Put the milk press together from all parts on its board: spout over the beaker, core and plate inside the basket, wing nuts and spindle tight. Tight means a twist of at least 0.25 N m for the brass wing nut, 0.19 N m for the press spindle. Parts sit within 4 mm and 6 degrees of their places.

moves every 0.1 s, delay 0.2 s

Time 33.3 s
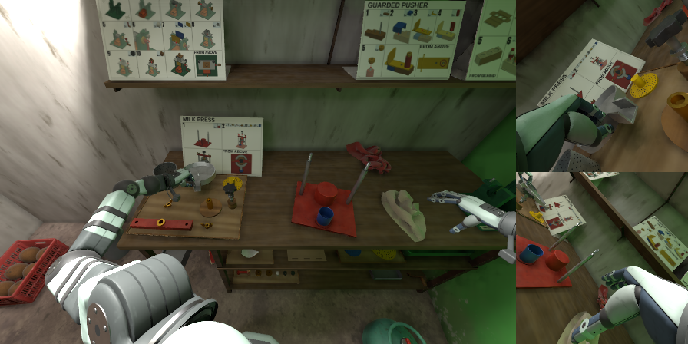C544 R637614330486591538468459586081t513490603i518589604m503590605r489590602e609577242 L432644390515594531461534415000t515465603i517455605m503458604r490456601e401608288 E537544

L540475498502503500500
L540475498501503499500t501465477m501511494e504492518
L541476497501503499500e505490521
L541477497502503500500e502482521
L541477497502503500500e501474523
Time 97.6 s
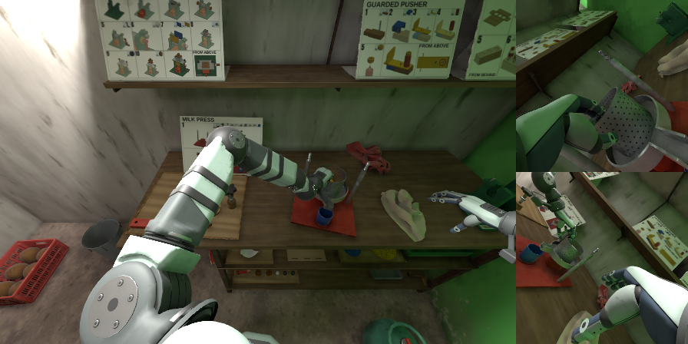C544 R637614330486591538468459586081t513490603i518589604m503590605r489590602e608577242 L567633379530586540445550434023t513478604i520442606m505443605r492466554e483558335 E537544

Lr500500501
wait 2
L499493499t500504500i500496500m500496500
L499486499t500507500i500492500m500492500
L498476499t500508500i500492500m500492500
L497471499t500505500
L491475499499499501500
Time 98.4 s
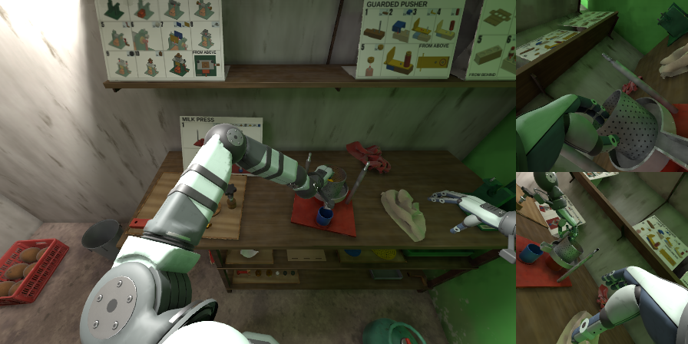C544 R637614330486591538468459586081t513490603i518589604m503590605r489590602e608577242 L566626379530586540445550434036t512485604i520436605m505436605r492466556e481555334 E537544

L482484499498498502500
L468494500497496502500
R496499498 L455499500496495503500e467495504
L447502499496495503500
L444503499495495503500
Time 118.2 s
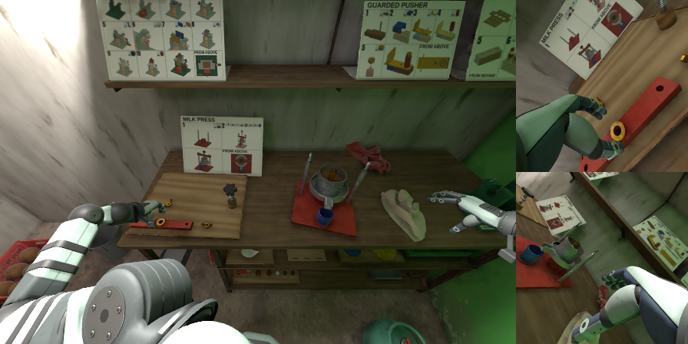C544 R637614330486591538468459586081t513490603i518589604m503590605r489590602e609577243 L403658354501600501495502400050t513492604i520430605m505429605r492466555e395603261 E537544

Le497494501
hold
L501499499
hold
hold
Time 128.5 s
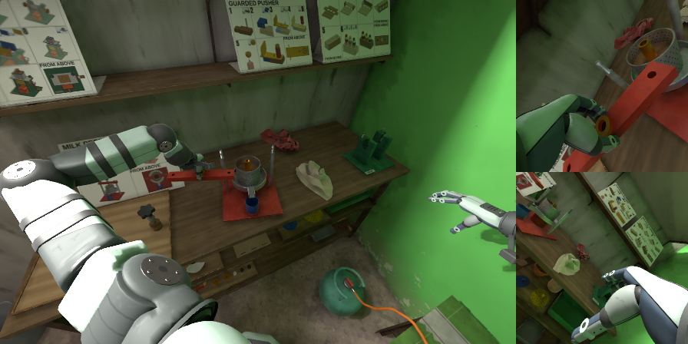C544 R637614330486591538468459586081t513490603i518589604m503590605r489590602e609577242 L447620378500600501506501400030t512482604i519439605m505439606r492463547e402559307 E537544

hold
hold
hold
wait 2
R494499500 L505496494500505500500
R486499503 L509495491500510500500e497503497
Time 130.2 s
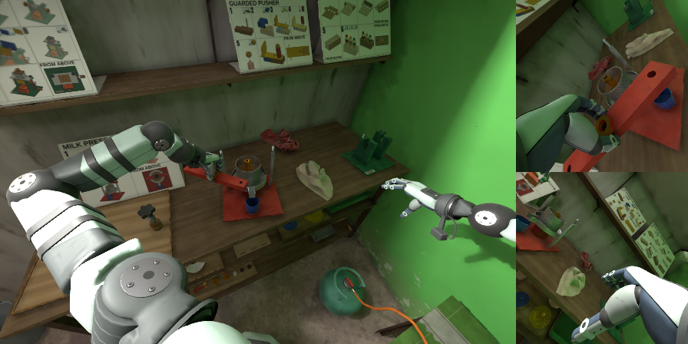C544 R603613344486591538467459585081t513490603i518589604m503590605r489590602e588548258 L465612372500600501461501408030t513483605i520439605m506439605r492463547e404569311 E537544

R483499504e492499505 L507488504500498500500e511498511
R488498500e493500505 L505488502501498500500e507493507
R488498501500499500500e493502505 L505487502501498500500e508491507
R489498503e494502505 L504487504501498500500e508490505
R488500504 L504490505e507490504
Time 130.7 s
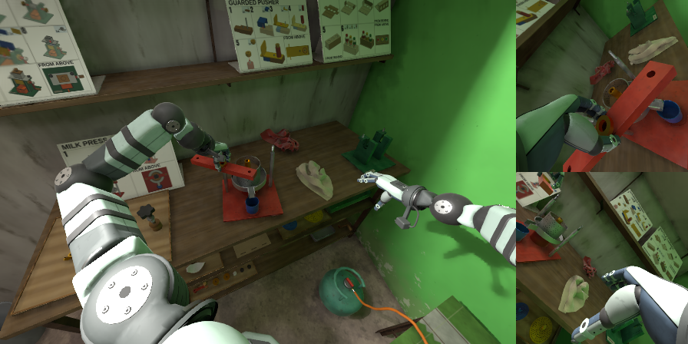C544 R589613350485591538466459585081t513490603i518589604m503590605r489590602e582545261 L470606377500600501464501407030t514483605i520439605m506439605r492463547e410569318 E537544

R488499504 L504490505501498500500
R488499502 L505489503
R481498505 L509485507501497500500t501477493
R471498510 L515478515500494500500e522477514
R470498511 L520477522500489500500e530468516
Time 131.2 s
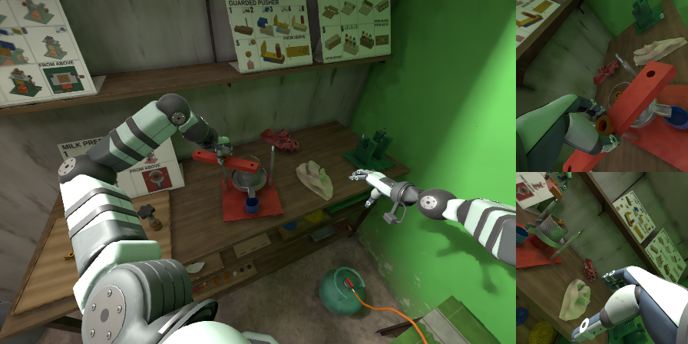C544 R583613352485591538466460585081t513490603i518589604m503590605r489590602e577544262 L472603380500600501467501406030t513483605i520439605m506439605r492463547e414565321 E537544

R479499507 L523481526501485500500e537465516
R490499502e500502501 L524488525501482500500e541467514
R496499499501499500500e505503499 L523493523501481500500e544470512
R499498498e505503499 L521496521501481500500e546474510
L518499520501482500500e547480509
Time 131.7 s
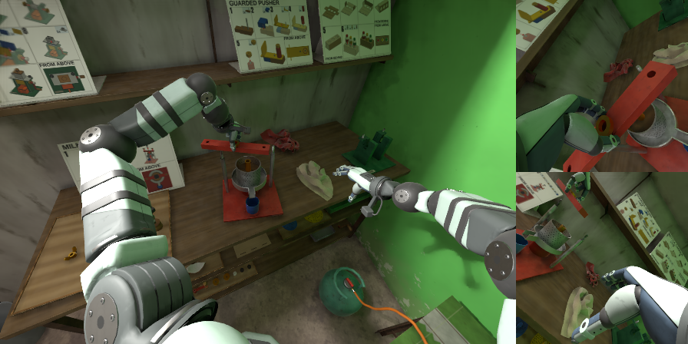C544 R573613356485591538466459585081t513490603i518589604m503590605r489590602e573543264 L483595393500600501490501400030t513482605i520439605m506439605r492463547e433548328 E537544

L513503516501485500500e541488507
L509507510501490500500e528495504
L504508503500495500500e517499503
L501506499e509500502
L500503498e505499501
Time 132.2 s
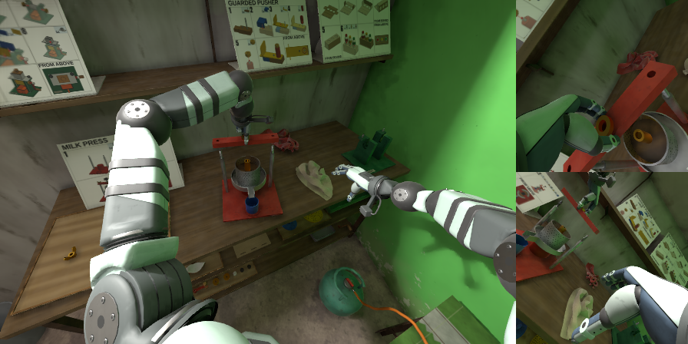C544 R572613357485591538465459584081t513490603i518589604m503590605r489590602e572543264 L489598402500600501516501401030t513482605i520439605m506439605r492463547e448542331 E537544

L501500497501500500500e505498500
Le505497500
hold
L500497498
hold
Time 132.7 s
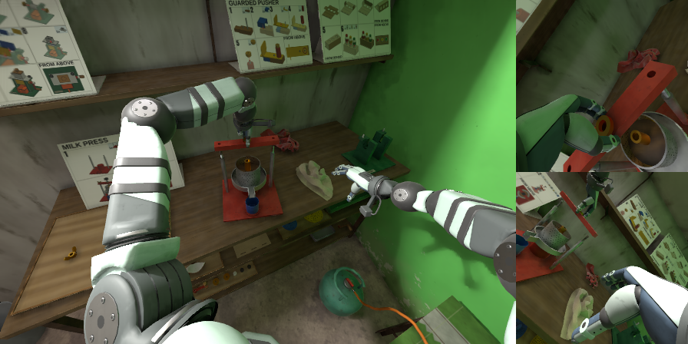C544 R572613357485591538465459584081t513490603i518589604m503590605r489590602e573543264 L490600402500600501517501401030t513482605i520439605m506439605r492463547e449541331 E537544

hold
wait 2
R500499497
hold
L500497496
hold
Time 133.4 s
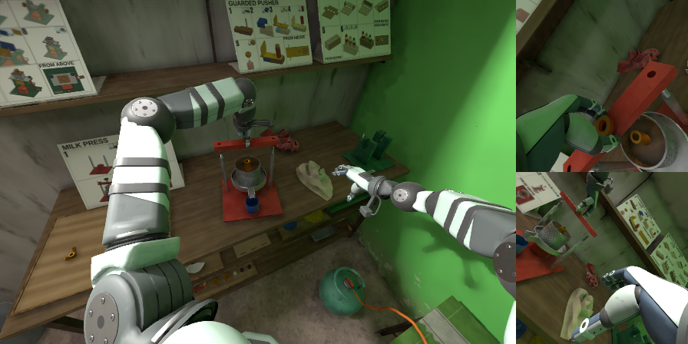C544 R572613357485591538465459584081t513490603i518589604m503590605r489590602e573543264 L490600402500600501517501401030t513482605i520439605m506439605r492463547e449542331 E537544

hold
L501496497
hold
L500497497
L500502498
L499506498500501501500
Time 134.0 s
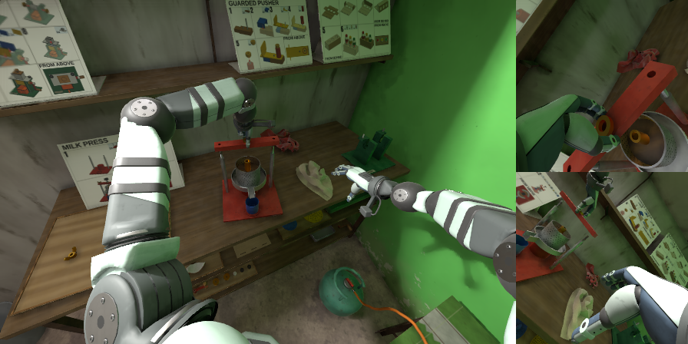C544 R572613357485591538465459584081t513490603i518589604m503590605r489590602e573543264 L490600402500600501517501401030t513482605i520439605m506439605r492463547e449541331 E537544

L500507497
L500506497
L500503497
hold
hold
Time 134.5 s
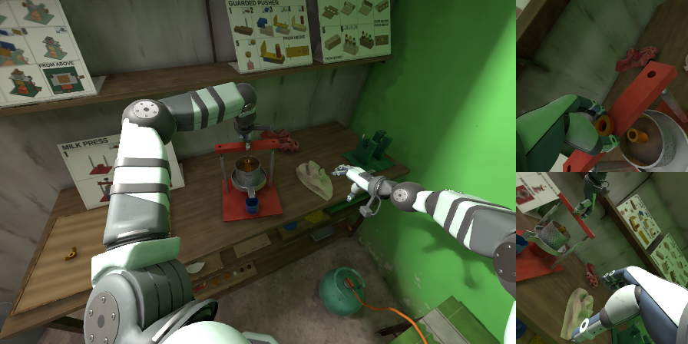C544 R572613357485591538465459584081t513490603i518589604m503590605r489590602e573543264 L490605402499600501516501401030t513482605i520439605m506439605r492463547e449543331 E537544

L500497498
hold
hold
L501498497
L501502497
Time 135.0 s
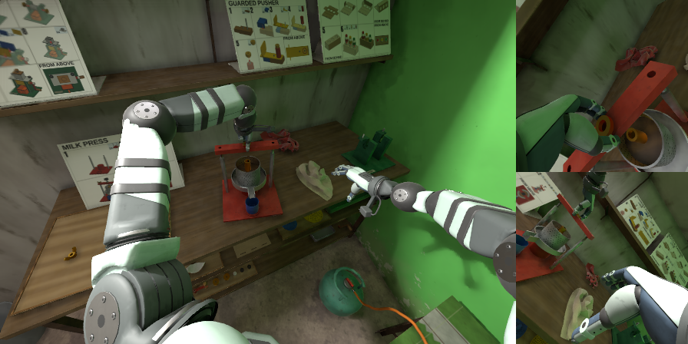C544 R572613357485591538465459584081t513490603i518589604m503590605r489590602e573543264 L490605402499600501516501401030t513482605i520439605m506439605r492463547e449543331 E537544

L500506497
L500511498
L500513498
L500511498t500477493i500511497m499512495
L500507498
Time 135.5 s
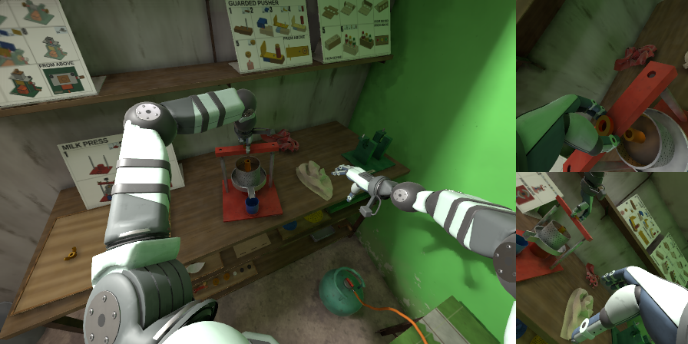C544 R572613357485591538465459584081t513490603i518589604m503590605r489590602e573543264 L490610402499600501516501401030t513482605i520439605m506439605r492463547e449545332 E537544

L500503498
L500500498
L500498497
hold
hold
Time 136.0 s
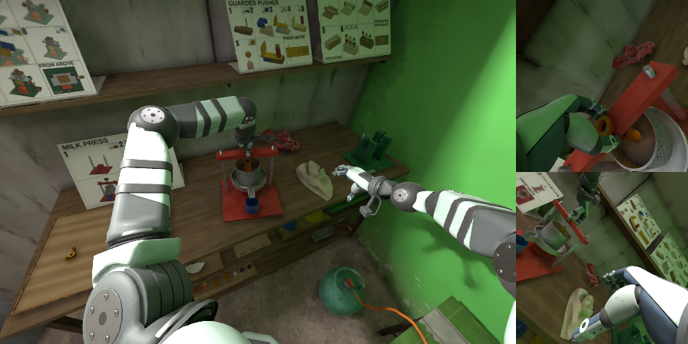C544 R572613357485591538465459584081t513490603i518589604m503590605r489590602e573543264 L490613402499600501516501401030t513483605i521440605m505439605r492463547e449547333 E537544

hold
L500499498t500488497i499506499m500506498
Lt500499500i500500501m500501500
L500499498500500500500t500501500i500499500m500499500
hold
Li500499500m500499500
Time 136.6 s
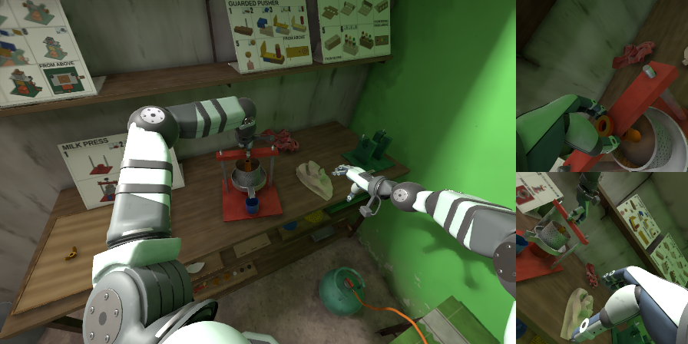C544 R572613357485591538465459584081t513490603i518589604m503590605r489590602e573543264 L490613403499600501516501401034t513485605i521438606m505438605r492463547e449547333 E537544

Lt500501500i500499500m500499500
Lt500505500i500495500m500495500
Lt500509500i500492500m500492500r500501504
Li500492500m500492500
Li499495500r500501504
Lt500501500r500501504
Lr500501504
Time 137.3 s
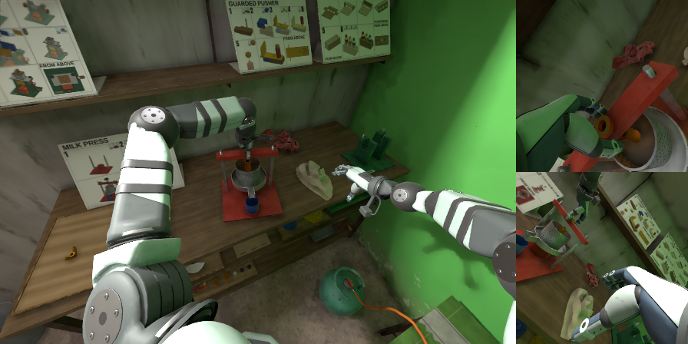C544 R572613357485591538465459584081t513490603i518589604m503590605r489590602e573543264 L490613402499600501516501401050t513493605i521430606m506429605r492464551e449547333 E537544

Lr500501503
Lr500501502
hold
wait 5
Le506495499
Le510487496
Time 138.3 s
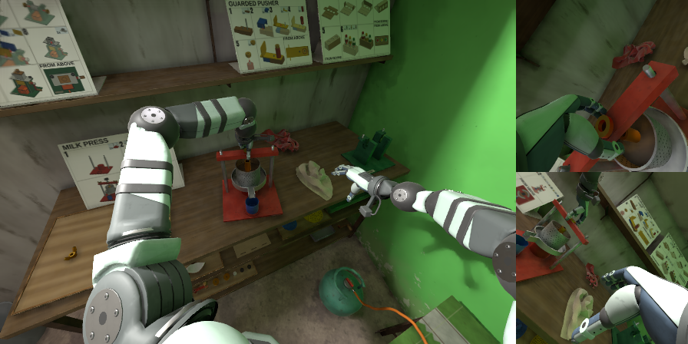C544 R572613357485591538465459584081t513490603i518589604m503590605r489590602e573543264 L490613402499600501516501401052t512493605i520429606m506428605r492466555e449547333 E537544

R500499498 Le514482494
Le516482493
Le517483493
L500498499e518483493
Le520483492
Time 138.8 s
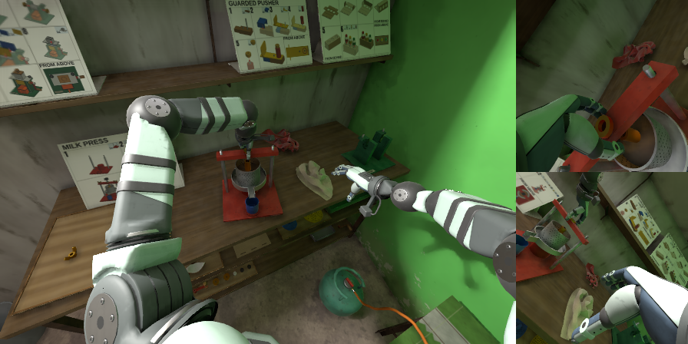C544 R572613357485591538465459584081t513490603i518589604m503590605r489590602e573543264 L490613402499600501516501401052t512493605i520429606m506428605r492466555e454538330 E537544

Le522485492
Le523487491
L501498498e525488491
Le525491491
Le526493491
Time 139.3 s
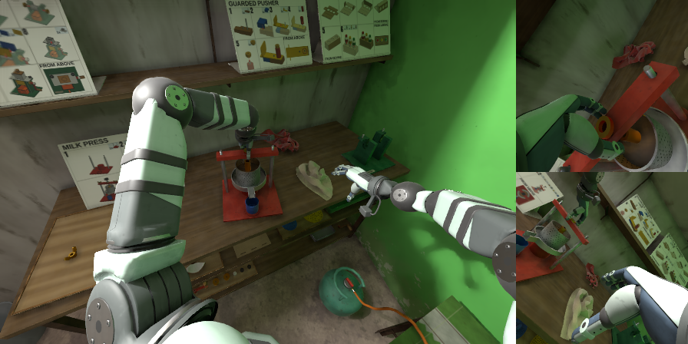C544 R572613357485591538465459584081t513490603i518589604m503590605r489590602e573543264 L490614403499600501517501401052t512493605i520429606m506428605r492466555e465529325 E537544

Le527495491
Le528497492
L501499498e528499493
L501499498500501500500e528502493
Le528504493
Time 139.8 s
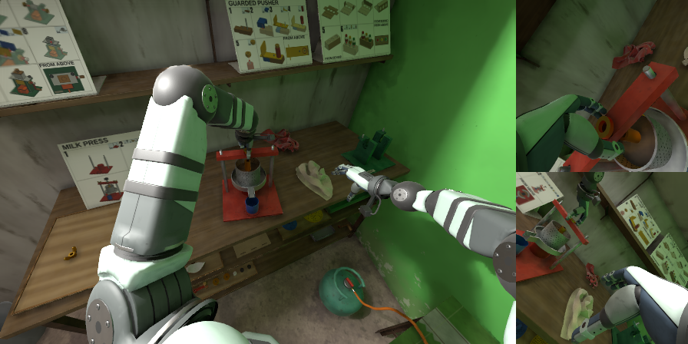C544 R572613357485591538465459584081t513490603i518589604m503590605r489590602e573543264 L490613403499600500517501401052t512493605i520429606m506428605r492466555e478526320 E537544

Le528507494
Le527509495
Le527511495
L501499498e526513496
L501497498t500499500i500502500m500503500e522513497
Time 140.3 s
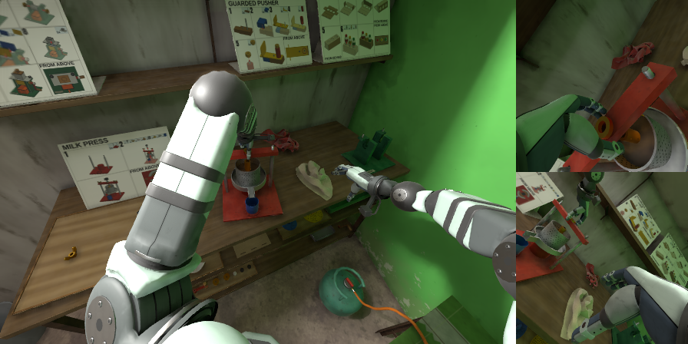C544 R572613357485591538465459584081t513490603i518589604m503590605r489590602e572543264 L489613403499600500516501401052t512493605i520429606m506428605r492466555e492528316 E537544

L501491498t500495500i500505500m500505500e511506497
L500482498t500492500i500508500m500505500
L499471498t500491500i500504500m500505500
L497466496t500496500i500505500m500505500
L493473489500499500500t500497500m500505500
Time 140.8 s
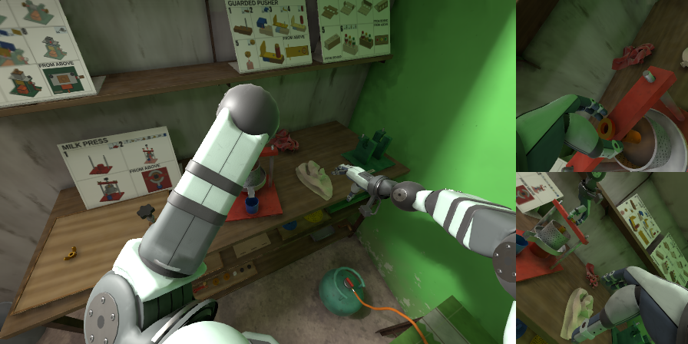C544 R572613357485591538465459584081t513490603i518589604m503590605r489590602e572543264 L490607402500600500517501401039t513486605i520435606m505434605r492466555e496528312 E537544

L486486480t500494499i500505499m500504499r500500499
L476499470500498500500t500500499i500501500m500501500r499500500
L468509463501498500500t500500499r500500501
L465516459500498500500t500502500r500500501
L463518459500498500500
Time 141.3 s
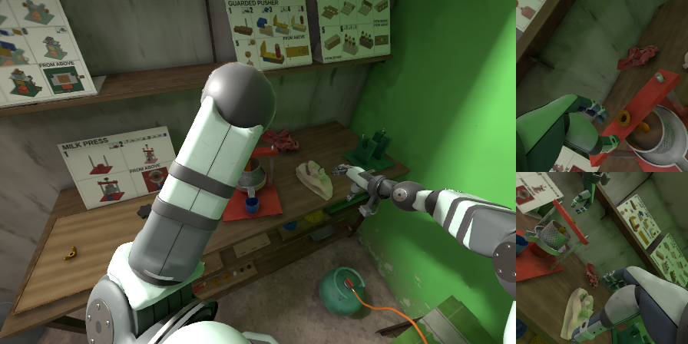C544 R572613357485591538465459584081t513490603i518589604m503590605r489590602e572543264 L480602391500600501519501402032t513483604i520438605m505438605r491466555e495520304 E537544

L462519461500497500500e496496497
L461520463500497500500
L460520464500498501500e490499507
L458520464500498500500e486500512
L458520465500497500500
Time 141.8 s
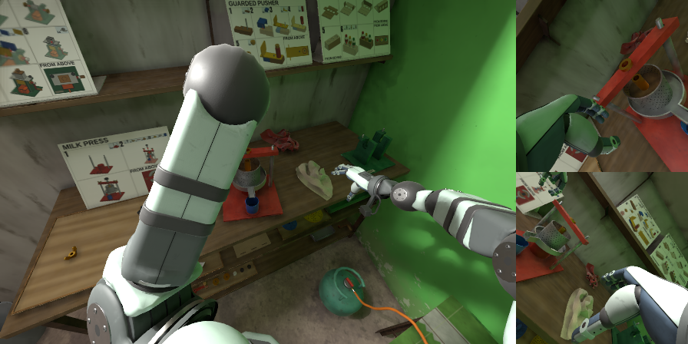C544 R572613357485591538465459584081t513490603i518589604m503590605r489590602e572543265 L463611373500600501523501403033t513483604i520438606m505438605r492466556e491516303 E537544

L457519467
L456519467500498500500
L456519467500498500500
L455520467500497500500
L455519468
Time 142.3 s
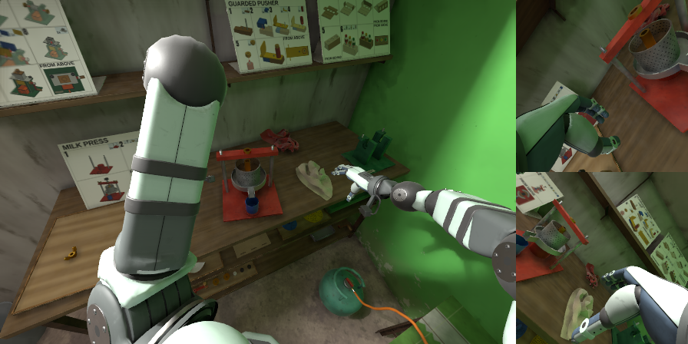C544 R572613357485591538465459584081t513490603i518589604m503590605r489590602e573544264 L439623354500600501527501404033t513483604i520438606m505438605r492466556e472516311 E537544

L455519467500498500500
L456519467500498500500e445518509
L456520466500498501500e453526512
L457520468500498501500e456531512
L458521468500498500500e457537511
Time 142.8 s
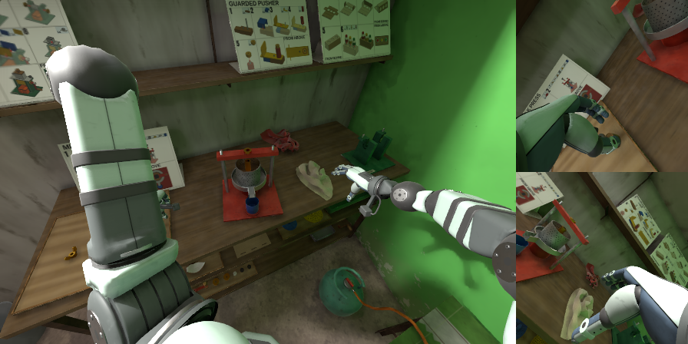C544 R572613357485591538465459584081t513490603i518589604m503590605r489590602e573544265 L416634338500600501531501405033t513483604i520438606m505438605r492466556e442523316 E537544

L458522468500498500500e457539507
L458525468500498500500
L461528470501498500500
L468532474501498500500
L477531481
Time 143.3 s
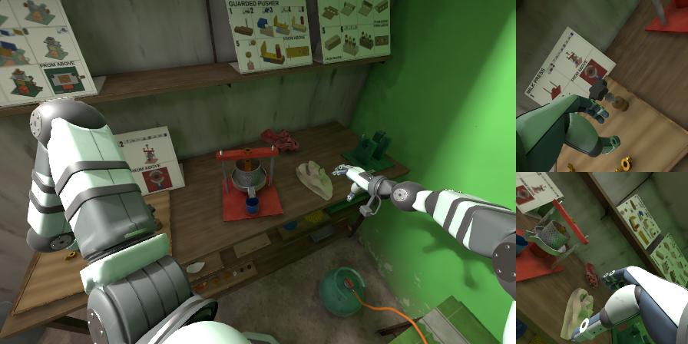C544 R572613357485591538465459584081t513490603i518589604m503590605r489590602e573544265 L395648322500600501534501406033t513483604i520438606m505438605r492466556e418543317 E537544

L489524490500499501500e487527499
L497514496e496517502
L500507499
hold
L500500498
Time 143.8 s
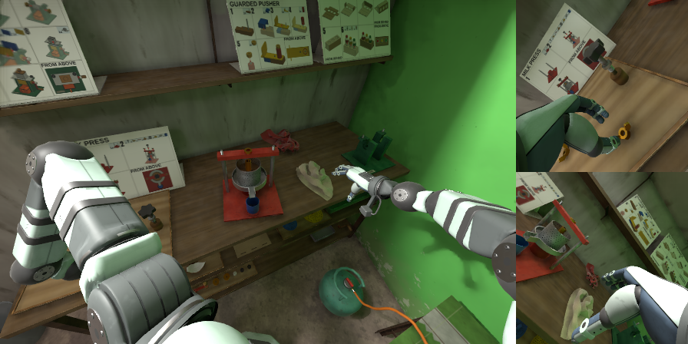C544 R572613357485591538465459584081t513490603i518589604m503590605r489590602e574544264 L389658318499600501536501407033t513483604i520438606m505438605r492466556e411556316 E537544

hold
L500500498
hold
hold
hold
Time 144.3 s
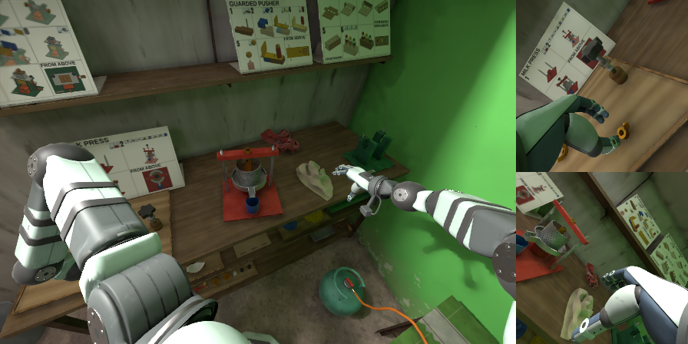C544 R572613357485591538465459584081t513490603i518589604m503590605r489590602e574544265 L389659318499600501536501407033t513483604i520438606m505438605r492466556e411556316 E537544

L500504498
L499510498500499499500
L498517498
L498521499500499499500
L498519498
L499512499
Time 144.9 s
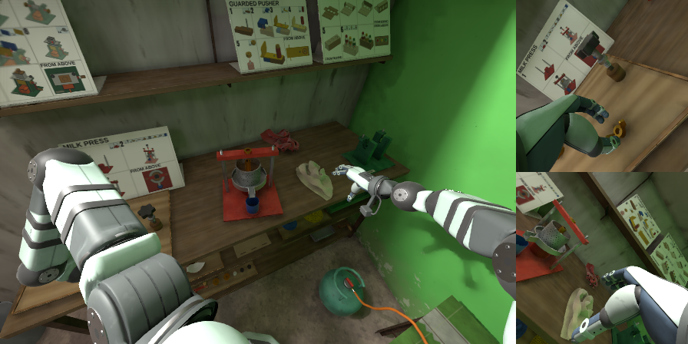C544 R572613357485591538465459584081t513490603i518589604m503590605r489590602e574544265 L388666317501600501537500407033t513483604i520438606m505438605r492466556e408561314 E537544

L500506498
L501502498
hold
hold
L500500499
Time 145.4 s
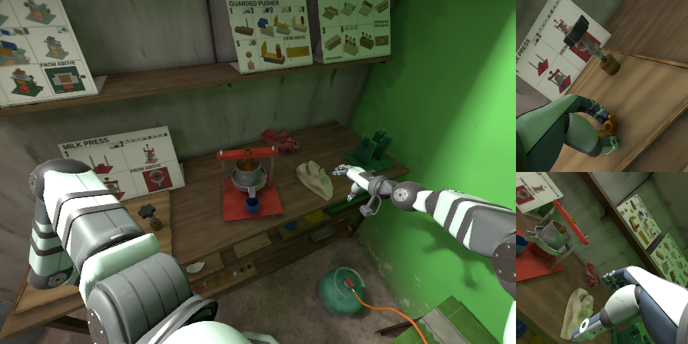C544 R572613357485591538465459584081t513490603i518589604m503590605r489590602e574544265 L388669317501600501537500407033t513483604i520438606m505438605r492466556e407564313 E537544

hold
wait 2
Lt500497500i500504500m500504500
Lt500495500i500506500m500505500
Li500506500m500505500
Lt500496501i500506500m500506500
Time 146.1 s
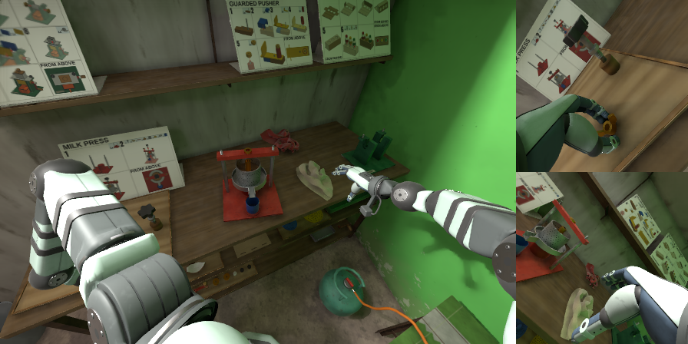C544 R572613357485591538465459584081t513490603i518589604m503590605r489590602e574544265 L388670317501600501537500407026t513480604i520442606m505442605r492466556e407564313 E537544

Lt500497501i500506500m500505500
Lt500496500i500506500m500506500
Lt500494500i500506500m500506500
Lt500493500m500506500
Lt500497499i500503499m500501499
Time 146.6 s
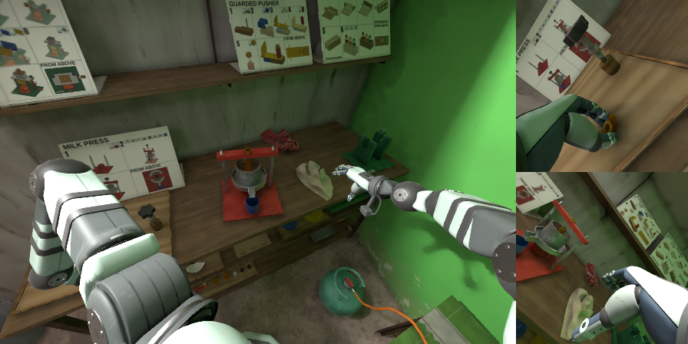C544 R572613357485591538465459584081t513490603i518589604m503590605r489590602e574544265 L388669317501600501537500407015t513477605i520449606m506449606r492466556e407564313 E537544

Lt500493497i499504498m500502498r500500498
Lt501492497m500503498
Lr500500497
hold
Lr500500498
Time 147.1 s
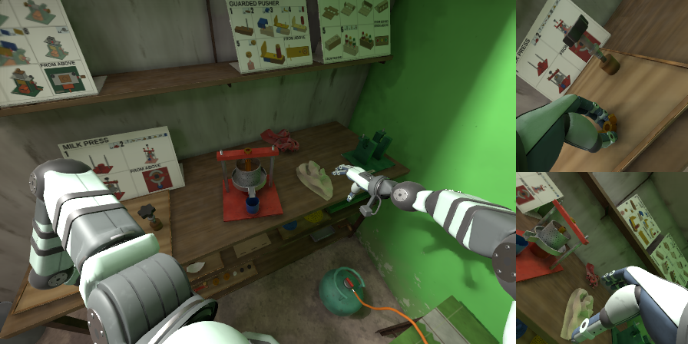C544 R572613357485591538465459584081t513490603i518589604m503590605r489590602e574544265 L388670317501600501537500407014t512476604i520450606m506450605r492466554e407564313 E537544

hold
Lr500500498
L500498499
L500493499
L501486498r500499499
L502477499500502500500
L504471501500504500500
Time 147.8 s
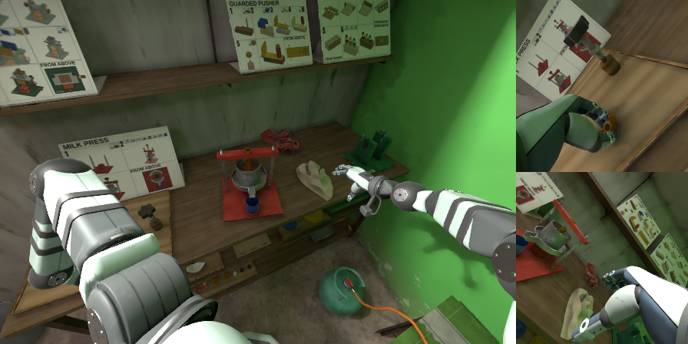C544 R572613357485591538465459584081t513490603i518589604m503590605r489590602e574544265 L388667317501600501537500407013t513476604i520450606m506450605r492466551e408562314 E537544

L515468509500508500500
L527470517500512500500
L536472524500515500500e524467507
L541474527500517500500
L543475529500517500500
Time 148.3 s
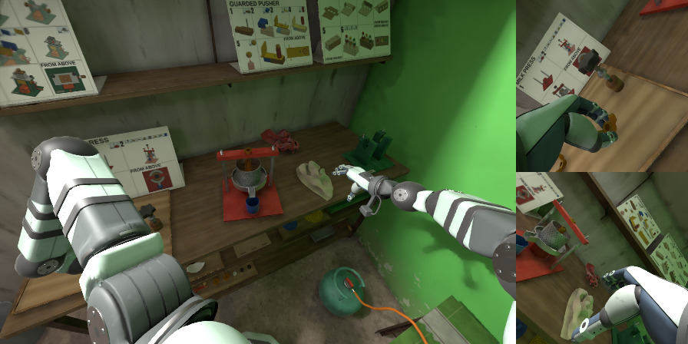C544 R572613357485591538465459584081t513490603i518589604m503590605r489590602e574544265 L395653323500600500524500403013t513476604i520450606m506450605r492465550e417548318 E537544

L544476529500517500500
L544478529500517500500
L544478529500518499500
L544478530500518500500
L545478530500517500500
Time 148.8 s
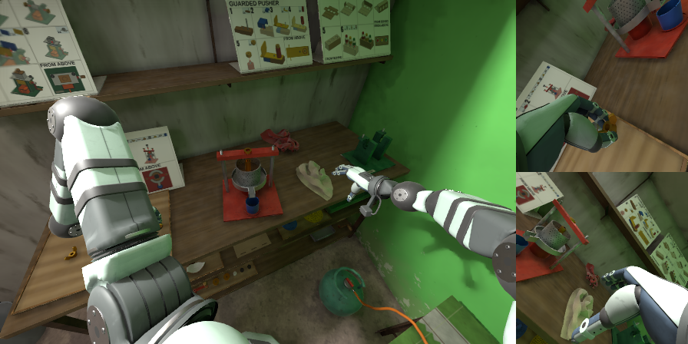C544 R572613357485591538465459584081t513490603i518589604m503590605r489590602e573544264 L420640340500600501490501401013t513476604i520450606m506450605r492465550e435533322 E537544

L545478530500517500500
L544478529500517500500
L544478530501518500500
L544478529501517499500
L544478529500517499500
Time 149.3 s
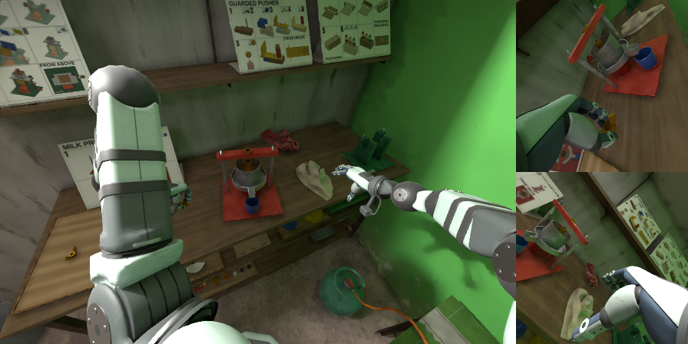C544 R572613357485591538465459584081t513490603i518589604m503590605r489590602e573544264 L440630355500600500462500407013t513476604i520450606m506450605r492465550e456524321 E537544

L544478529500517500500
L545478529500517500500
L546478528500517500500
L545478528501517500500
L544478528501516500500
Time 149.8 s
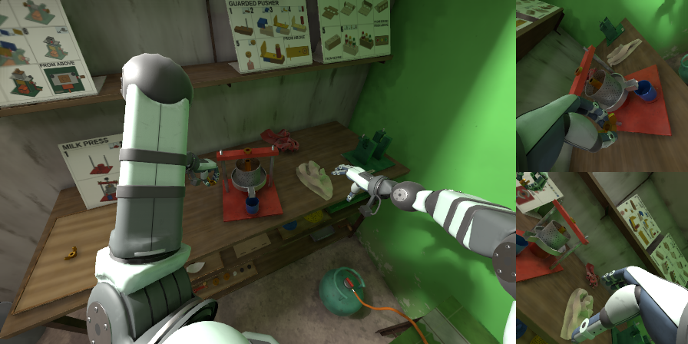C544 R572613357485591538465459584081t513490603i518589604m503590605r489590602e573544264 L463619372500600500436500423013t513476604i520450606m506450605r492465550e469522318 E537544

L545478527500516500500
L545478527500516500500
L546478528501516500500
L545479527501515500500
L545479526500516500500
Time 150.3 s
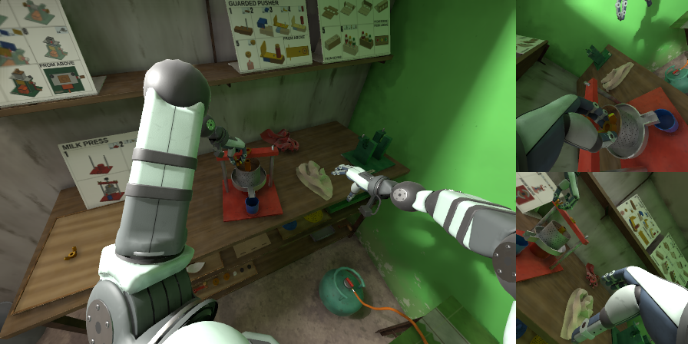C544 R572613357485591538465459584081t513490603i518589604m503590605r489590602e573543264 L487608388500600500416500446013t513476604i520450606m506450605r492465550e472526322 E537544

L545480526500516500500
L538484523501513499500e487542526
L530487518501510499500e489543522
L525489514501508499500e495547520
L519494510501506500500
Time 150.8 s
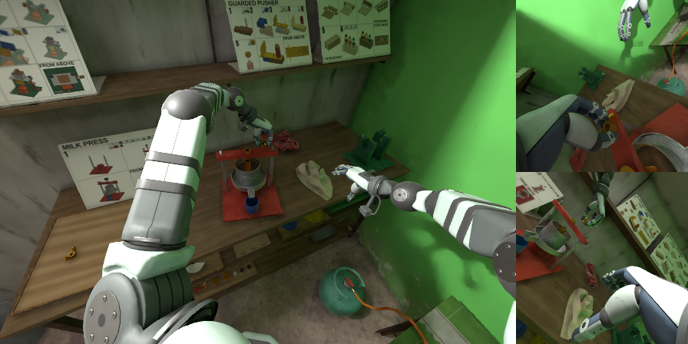C544 R572613357485591538465459584081t513490603i518589604m503590605r489590602e572543264 L508599401500600500405500470013t513476604i520450606m506450605r492465550e467543333 E537544

L512500506501504500500
L506506501
L501510497
L499509496
L500506496
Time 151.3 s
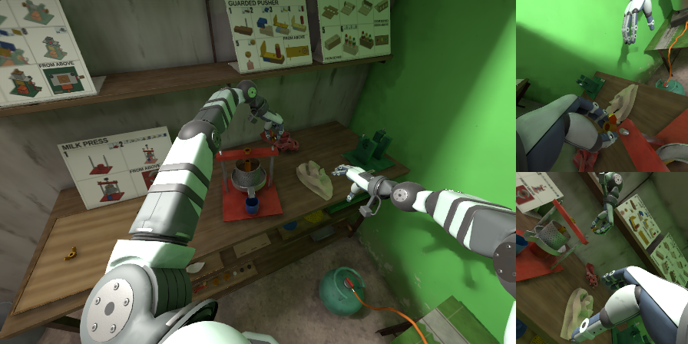C544 R572613357485591538465459584081t513490603i518589604m503590605r489590602e572543264 L515600407500600501402500478013t513476604i520450606m506450605r492465550e468557337 E537544

hold
L501501496
hold
hold
hold
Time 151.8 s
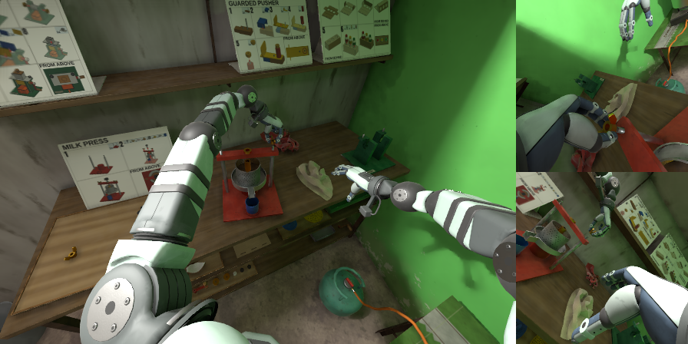C544 R572613357485591538465459584081t513490603i518589604m503590605r489590602e573543264 L516602407500600501402500478013t513476604i520450606m506450605r492465550e469557337 E537544

hold
hold
L500499495
L500499494
hold
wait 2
